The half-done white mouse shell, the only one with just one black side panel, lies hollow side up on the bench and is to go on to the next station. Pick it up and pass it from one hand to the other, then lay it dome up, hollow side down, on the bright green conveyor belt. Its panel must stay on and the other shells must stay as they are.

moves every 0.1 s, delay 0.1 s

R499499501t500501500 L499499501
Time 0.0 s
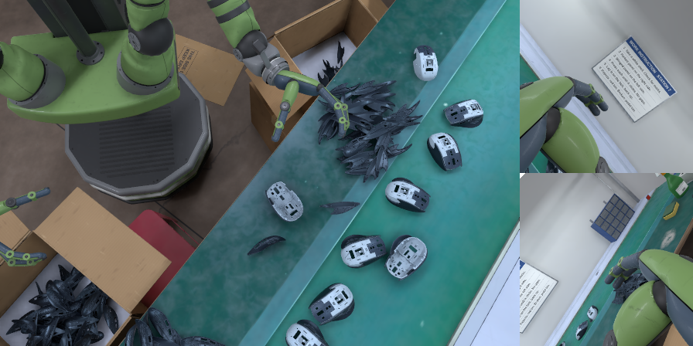C572 R384713293599512503503505400118t515472641i523610644m506610644e289645375 L526694336507507401401508493118t515527641i523390644m506390644e448639448

R504500501501500502500t500506502i500494500m500494500 L499500500500500501500
R512501502503500505500t500511502i500488500m500488500 L499500499500501503500
R524503503505500508500t500511504i500488500m500488500 L498501498500501506500
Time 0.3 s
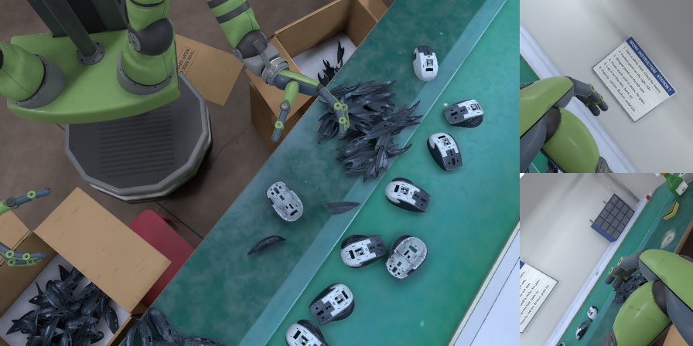C572 R384713293599513503503506400115t515476642i523606644m506606644e289645376 L526694336507507401401508493118t515527641i523390644m506390644e448639448

R535505504507501512500t500511501i500488500m500488500 L498503497500502509500
R546508506509501515500t500509499i500488500m500488500 L496504496501502511500
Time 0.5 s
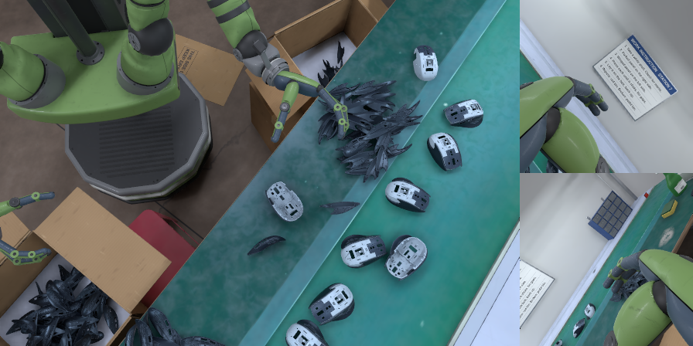C572 R388714293598518504502509400099t515484645i523597644m506598644e291644376 L526694335506507400400505494118t515527641i523390644m506390644e448639448

R554509506511502519500t500505498i500488500m500488500 L495505494501503513500
R560511507511503520500t500505500i500488500m500488500 L493506494502503514500
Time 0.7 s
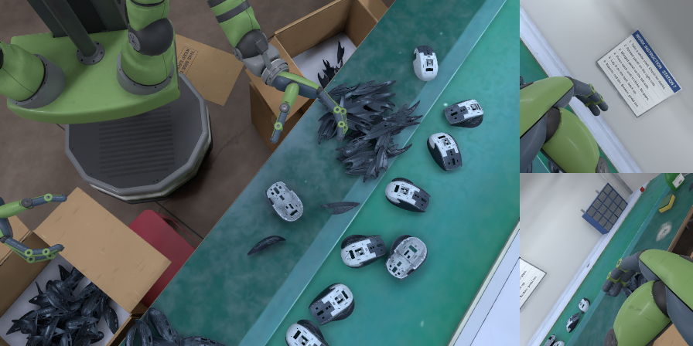C572 R393715293597523504501513401086t515490644i523591644m506592644e292644376 L525695335505508400400500495118t515527641i523390644m506390644e448639449

R564512508511504521500t500506501i500488500m500488500 L491508494502503514500
R566514510510505520500i500494500m500490500 L490509495503502514500
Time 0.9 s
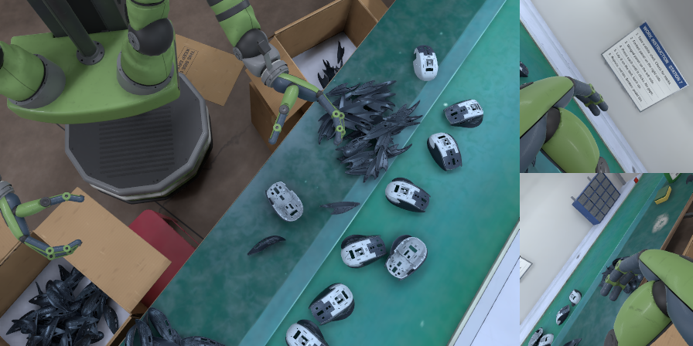C572 R405718294593536505497521402076t515490646i523581644m506582644e300643374 L524696333502509400401490497118t515527641i523390644m506390644e448640450

R567515512510505520500t500507499i500495500m500495500 L488509496503502514500
R567515514509506518500t500507501i500497500m500497500 L488508497503502515500
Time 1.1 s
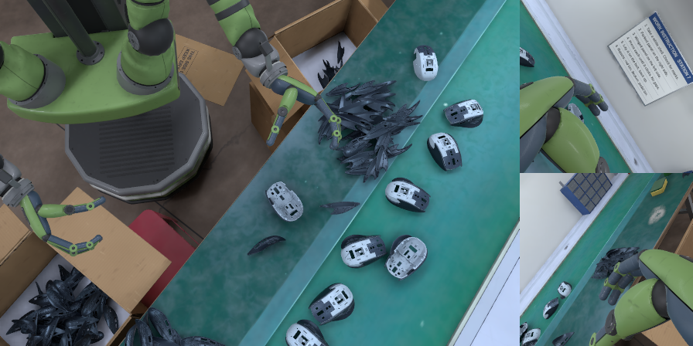C572 R416721296589546505492526404065t515496644i523577644m506575644e311643375 L522698332500511401402483498118t515527641i523390644m506390644e447640451

R566515515508506517500t500511502i500497500m500499500 L487508497503502515500
R565517516506508515500t500504501i500497500m500498500 L487508496504502514500
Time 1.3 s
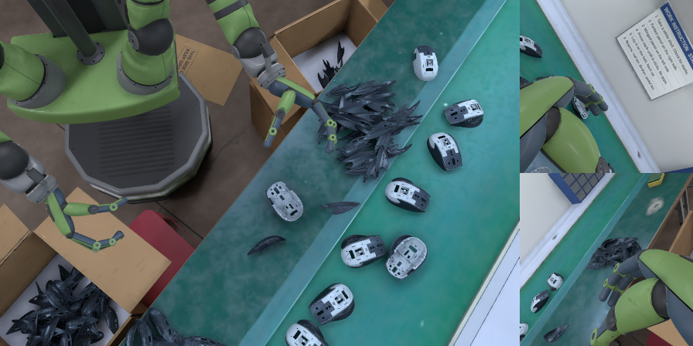C572 R424724297585553506488529405060t515499645i523575644m506574644e317643375 L521700332499512401403477499118t515527641i523390644m506390644e447640451

R565518516504509513500t500512502i499491498m500495499 L487508496504501514500
R564520517503510510500t500503500i500501500m500501500e578518524 L487508496505501514500
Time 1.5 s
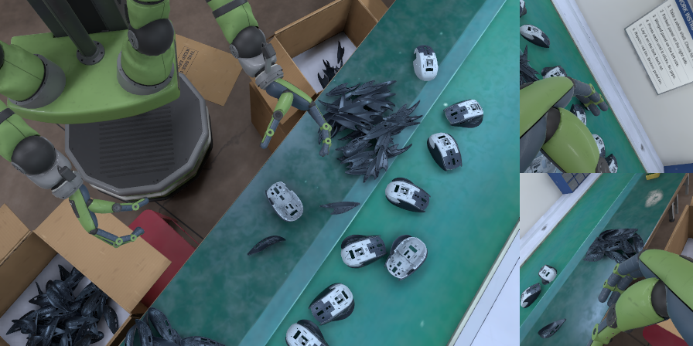C572 R436728300579561505480533408052t515505646i523572644m506573644e336645380 L518702331496514401406467499118t515527641i523390644m506390644e447640453

R563521518502511508500t500506501i500498500m500499500e574523524 L487508497505501514500
R561524519501512505500t500498499i501505501m500502500 L487508496505501514500
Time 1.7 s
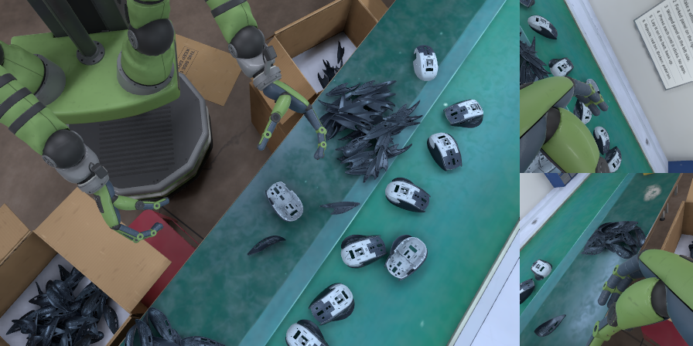C572 R447731302575566502473533409047t515509647i523571643m506572643e348648383 L516703330494516401409459498118t515527641i523390644m506390644e447640454

R560526521500513502500m500501500 L487508496505500514500
R559529521498513499500i500503500 L488507496505500514500
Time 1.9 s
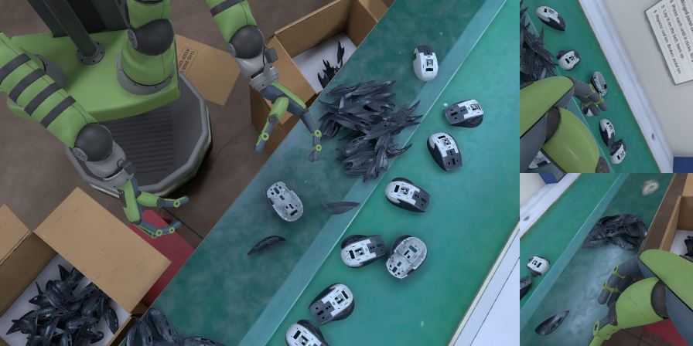C572 R454734304574568499468533411046t515510647i523570644m506572643e354650385 L515704330493518402411454498118t515527641i523390644m506390644e448640454

R558530520497514496500 L488507496505500514500
R557533518497514494500 L488506495506500514500
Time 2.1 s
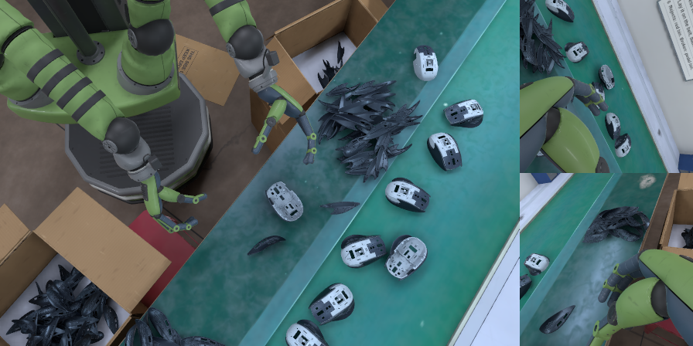C572 R464739307573568493462533414050t515508646i523573644m506573643e365656390 L513706329492520402415447496118t515527641i523390644m506390644e448641454

R557535517496515491500 L489506495506500514500
R552534515496514490500 L489505495506500512500
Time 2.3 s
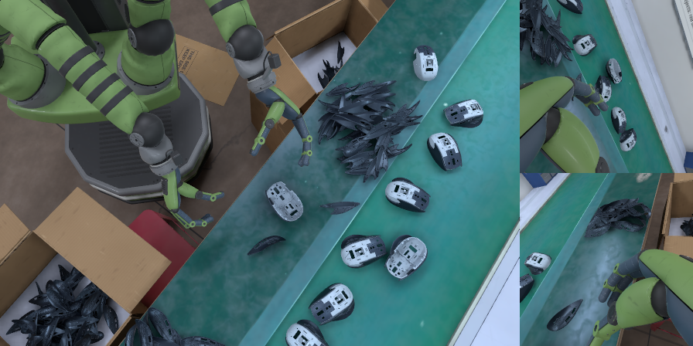C572 R476745310574565485455532417050t515508646i523573644m506573643e381667399 L511708328490523403421439494118t515527641i523390644m506390644e449641454

R545532513496512490500 L491504496505500511500
R535525509497509491500 L492504497504499508500
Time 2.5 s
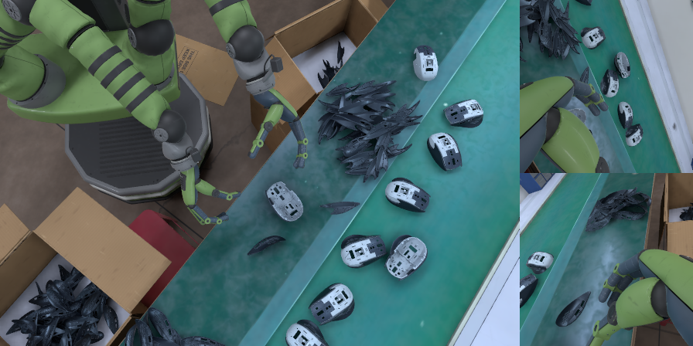C572 R483750311576562479451533419050t515508646i523573644m506573643e385672402 L510709327488525404424435492118t515527641i523390644m506390644e449641453

R526519506498507493500 L494502497503499506500
R517512504 L496501498502500504500
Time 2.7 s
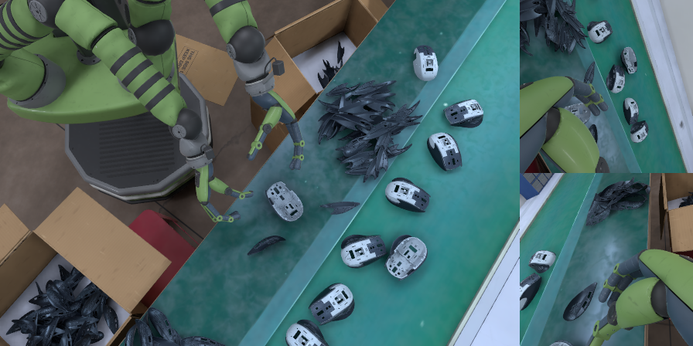C572 R491755313578556472447534422050t515508646i523573644m506573643e394682407 L508710327487527405429431490118t515527641i523390644m506390644e449640452

R508506502499503497500
L498499500
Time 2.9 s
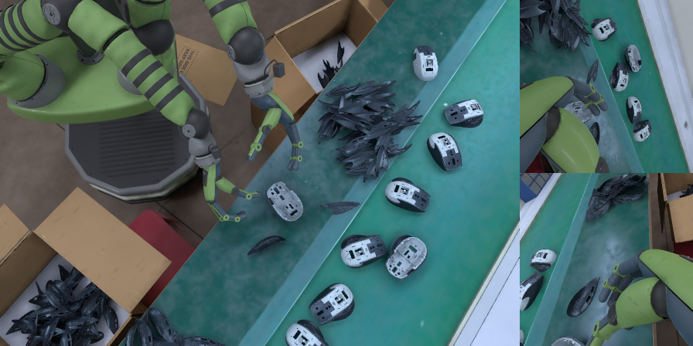C572 R493757313578555470446535423050t515508646i523573644m506573643e395684408 L508710326487528405430429489118t515527641i523390644m506390644e449640452

hold
hold
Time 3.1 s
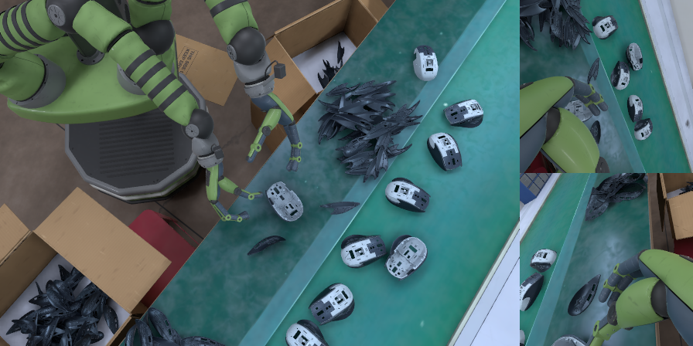C572 R494757313579554469446535424050t515508646i523573644m506573643e396686408 L507710326486528405431429489118t515527641i523390644m506390644e450641452

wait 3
R498498501 L498498501
hold
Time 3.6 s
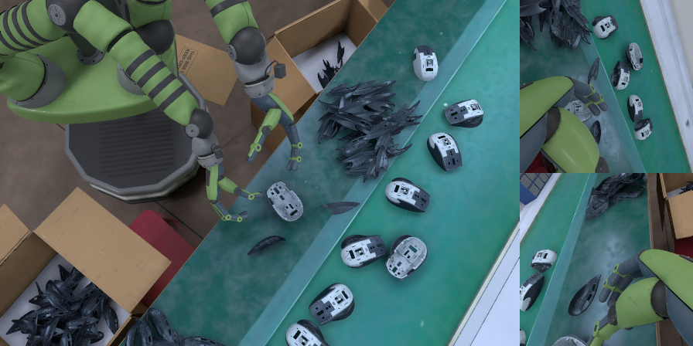C572 R494757313579553469446535424050t515508646i523573644m506573643e396686409 L507710326486528405431429489118t515527641i523390644m506390644e450641452

hold
L498498501
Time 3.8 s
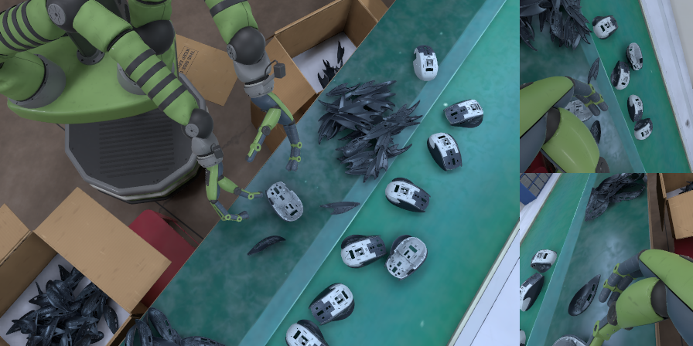C572 R494757313579553469446535424050t515508646i523573644m506573643e396686409 L507710326486528405431429489118t515527641i523390644m506390644e450641452

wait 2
R501500500t500501500
R512505498t500505500i500495500m500495500
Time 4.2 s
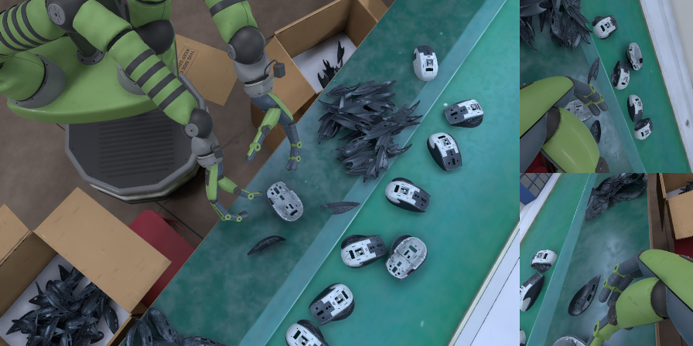C572 R494757313579553469446535424050t515509646i523573644m506573643e396686409 L507710326486528405431429489118t515527641i523390644m506390644e450641452

R525512495499499500500
R538520491t499505500i500495500m500495500
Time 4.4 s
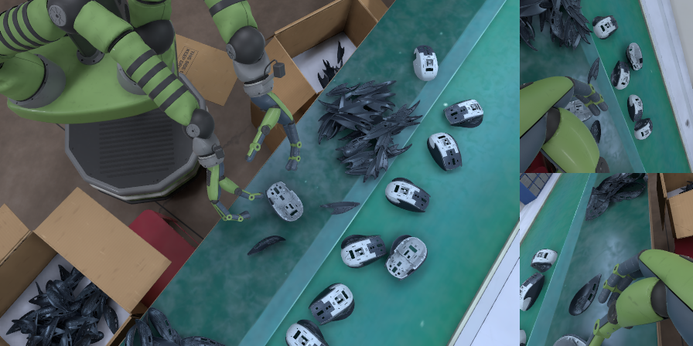C572 R496758313579553469446535424043t515512646i523571644m506570643e396686408 L507710326486528405431429489118t515527641i523390644m506390644e450641452

R543523488t499505500i500495500m500495500
R540523488t500505500i500495500m500495500
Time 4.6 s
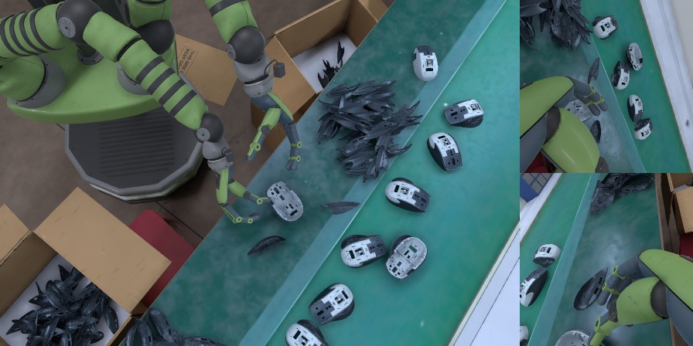C572 R502761311579554469446535423037t515515646i523568644m506567643e399692405 L507710326486528405431429489118t515527641i523390644m506390644e450641452

R534521489t500505500i500495500m500495500
R524516492t500505500i500495500m500495500
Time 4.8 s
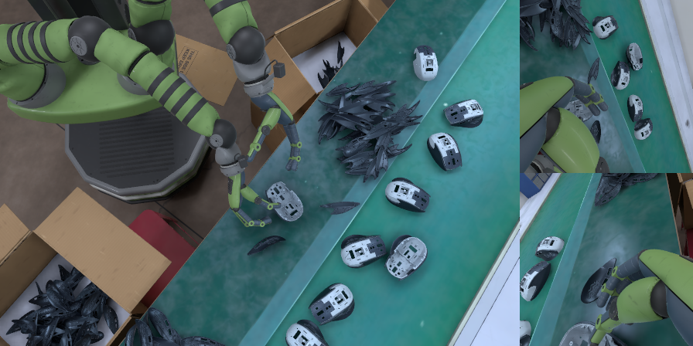C572 R510766309579554469446534423028t515520647i523563644m506563643e403705397 L507710326486528405431429489118t515527641i523390644m506390644e450641452

R517511495t500505500i500495500m500495500
R509505497t500505500i500495500m500495500
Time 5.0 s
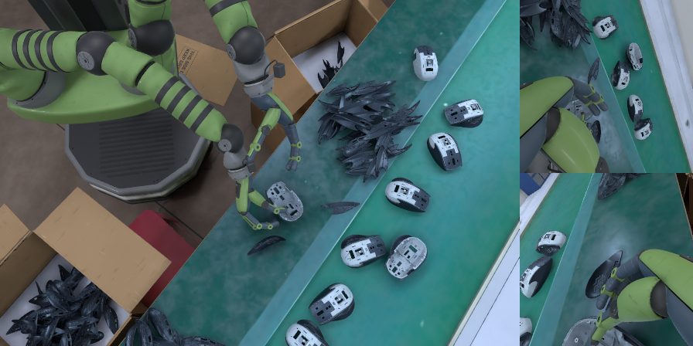C572 R514769307579554469446535423022t515523647i523560644m506560644e404711394 L507710326486528405431429489118t515527641i523390644m506390644e450641452

Rt500505500i500495500m500495500
R500500500500500500500t500505500i500495500m500495500
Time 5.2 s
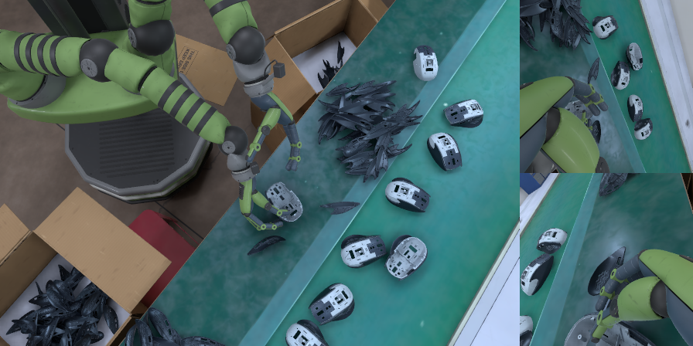C572 R515769307579554469446535423017t515525647i523558644m506557644e404712393 L507710326486528405431429489118t515527641i523390644m506390644e450641452

Rt500504499i500495500m500495500
Rt500504499i500495500m500495500
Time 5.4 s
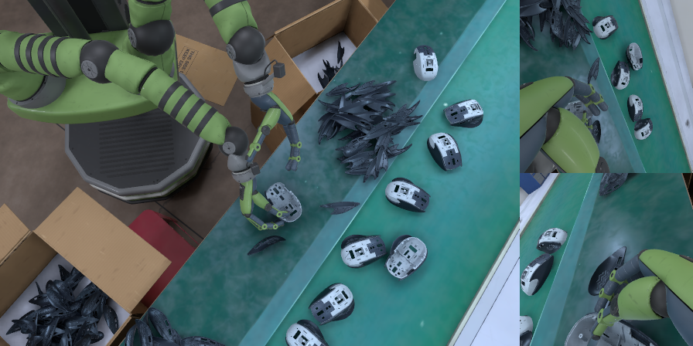C572 R515769307579554469446535423010t515529646i523554644m506553644e404713392 L507710326486528405431429489118t515527641i523390644m506390644e450641452

Rt500505499i500495500m500495500
Rt500499500i500501500m500495500
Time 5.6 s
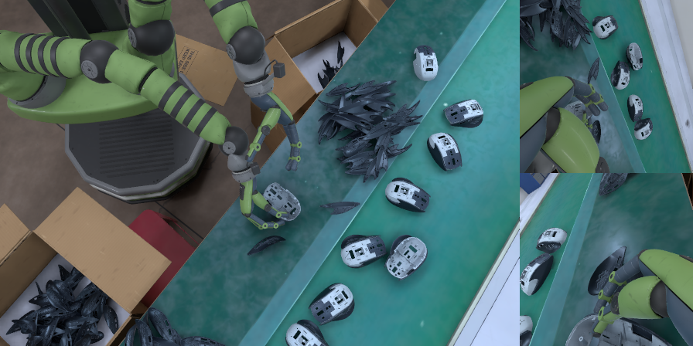C572 R515769307579554469446535423005t515531646i523552644m506551644e404713392 L507710326486528405431429489118t515527641i523390644m506390644e450641452

Ri500501499m500495500
Rt500505500i499495498m500500499
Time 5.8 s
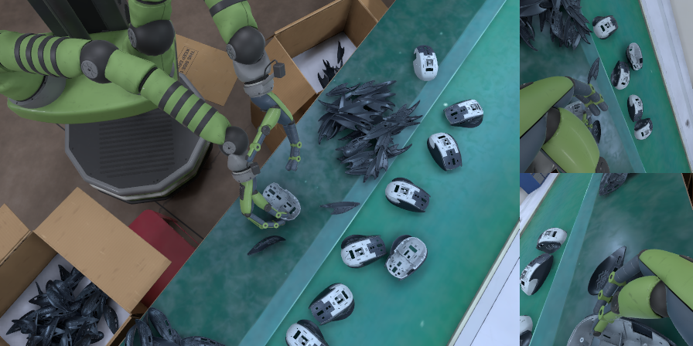C572 R515769307579554469446535423005t515530646i523553644m506548644e404713392 L507710326486528405431429489118t515527641i523390644m506390644e450641452

Rt500515499i498490497m500499498
hold
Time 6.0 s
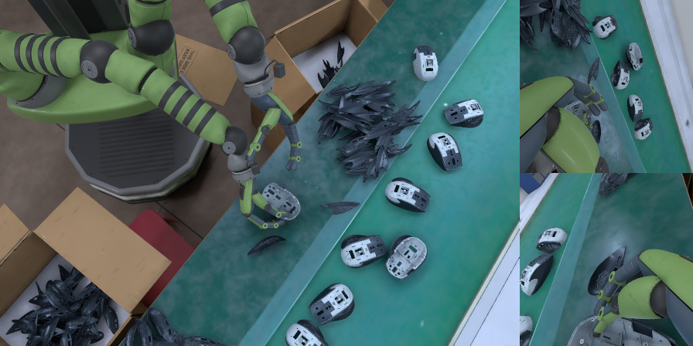C572 R515769307579554469446535423003t515531646i523551644m506548644e404713392 L507710326486528405431429489118t515527641i523390644m506390644e450641452

Rt501516499i498491497m500496498
Rt501517499i498490496
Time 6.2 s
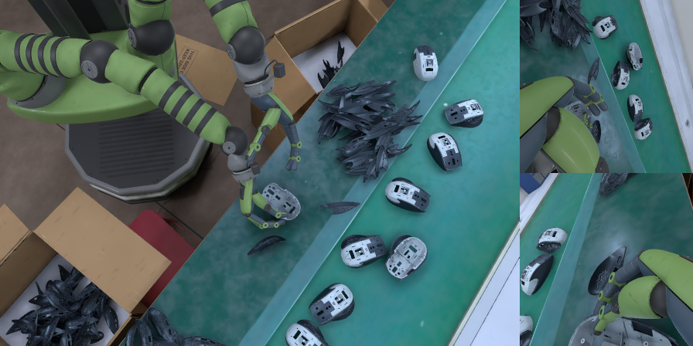C572 R515769307579554469446535423002t515533646i523551644m506549643e404713392 L507710326486528405431429489118t515527641i523390644m506390644e450641452

Rt501519498i498488495m500495498
R498494499t501520497i498487494m499494497 L498500500501499502500
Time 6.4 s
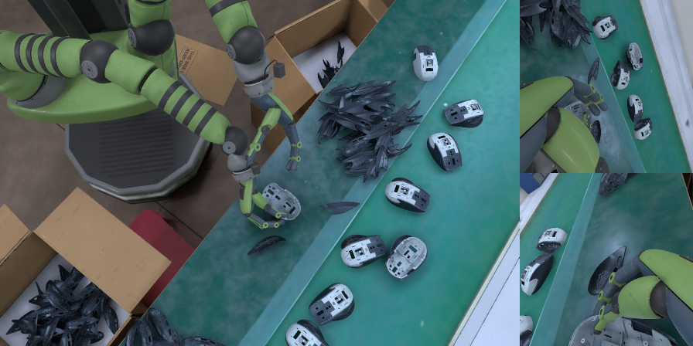C572 R515769307579554469446535423001t515534647i523551644m506549644e404713392 L507710326486528405431429489118t515527641i523390644m506390644e450641452

R496485497502501499500t501521497i497486494 L496501499502499504500
R492474494505503498500 L493503497504498508500
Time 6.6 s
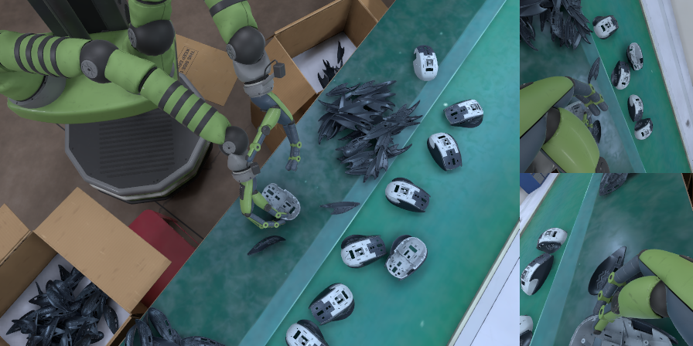C572 R515768307579554469446535423001t515534646i523550644m506549644e404712392 L507710326486529405432428488118t515527641i523390644m506390644e449640452

R488464491508504496500t502518498i497489495 L490504494506498512500
R484465487511506495500t503514499i498491496m500493497 L488506492507497515500
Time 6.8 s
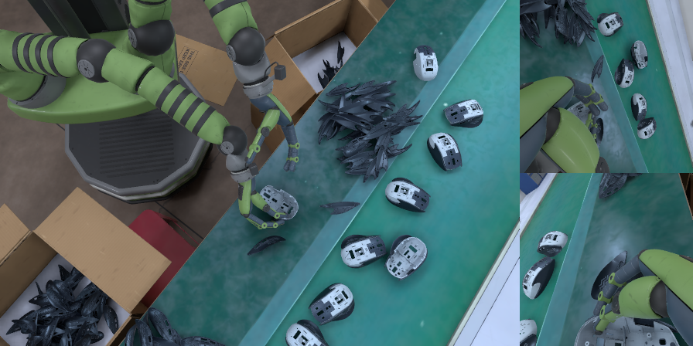C572 R513763306579553470445539426001t514534646i523550644m505550644e402708391 L506711325486530406436424485118t515527641i523390644m506390644e450640451

R479473482515507493500 L487507490509497518500
R476485479518509492500 L486508489509496519500
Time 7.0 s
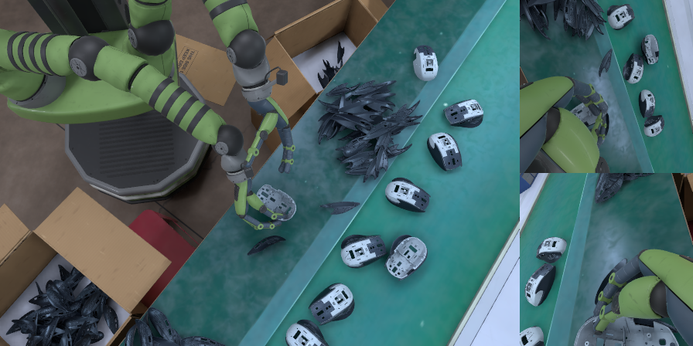C572 R511758303580553470444546431002t514533646i523550644m506550644e400704388 L504713324485533407444420481118t515527641i523390644m506390644e451640448

R474492478519509491500 L486509488510495520500
R474495477519509491500 L485510487510495520500
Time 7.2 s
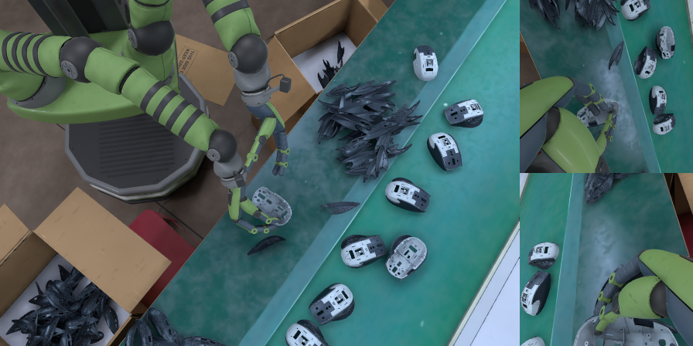C572 R508757300580552471443553437002t514533646i523550644m506550644e399701386 L502714322483536408451416476118t515527641i523390644m506390644e452640447

R474496477519509491500e480483467 L485510485510494520500
R474497477519509491500t503516498m500493496 L485510484510494520500
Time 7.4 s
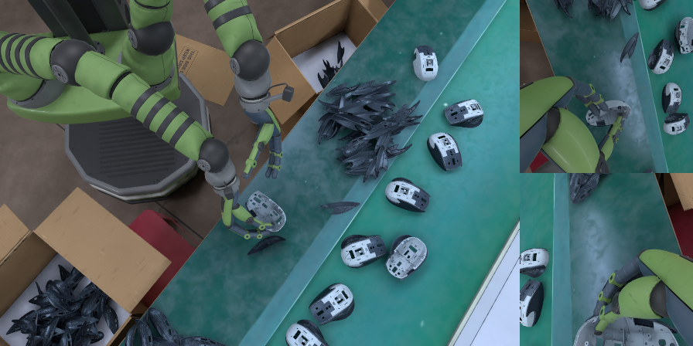C572 R503756296582550473443564448002t514533646i523550644m506550645e394696379 L499716320482540410464412469118t515527641i523390644m506390644e455640441

R474497477520510491500t503515499 L485511482510493520500
R474497478520509492500 L485511481510493520500
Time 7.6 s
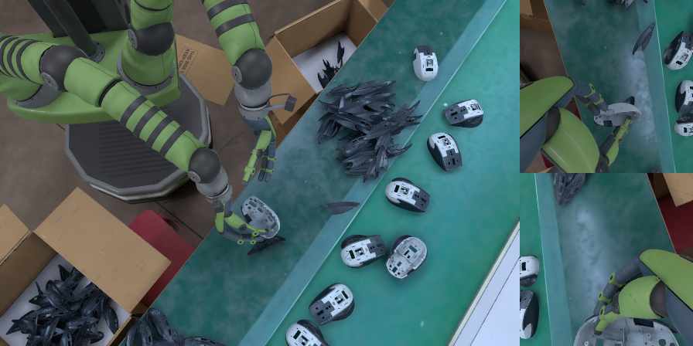C572 R499756292583549474445572459002t514533646i523550644m506550644e391694374 L497718317481543412476411462118t515527641i523390644m506390644e457640437

R474497478520509492500 L484512479510492520500
R474496477519509492500 L484513478510492519500
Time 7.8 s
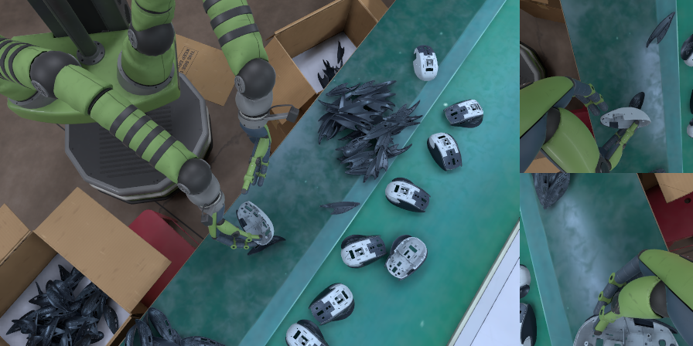C572 R495756289584548475446579470002t515533646i523550644m506550644e387693369 L495721314479545413488411456118t515527641i523390644m506390644e460641432

R474497477519509491500 L484514476509491519500
R474497478519509491500 L484515474509491519500
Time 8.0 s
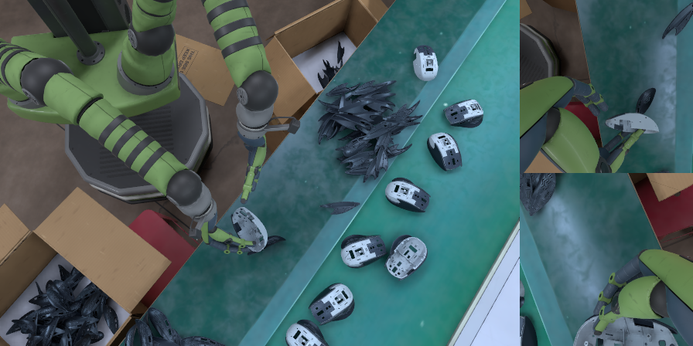C572 R491755285585547475449584482002t515533646i523550644m506550644e384692364 L492723310479548415499413451118t515527641i523390644m506390644e463642427

R473497478519509491500 L483516471508490519500
R473498478520509491500 L483518469508490519500
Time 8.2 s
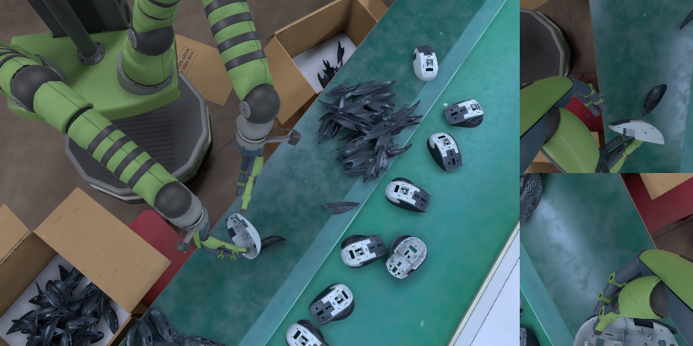C572 R488755282586545476452587490002t515533646i523550644m506550644e382691361 L490725307478549416508415448118t515527641i523390644m506390644e465643424

R473497477520510491500 L483519467508490519500
R476497479519509492500 L483519468507490518500
